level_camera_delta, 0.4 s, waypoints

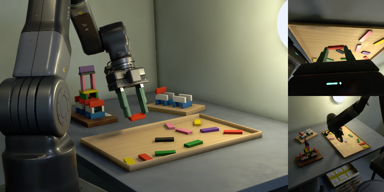R -39 316 1305, 22 94 -28, 77 1 64, 51. Camera 1194, -1 20 98, 100 5 0

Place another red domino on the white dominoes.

R550486633542493536494
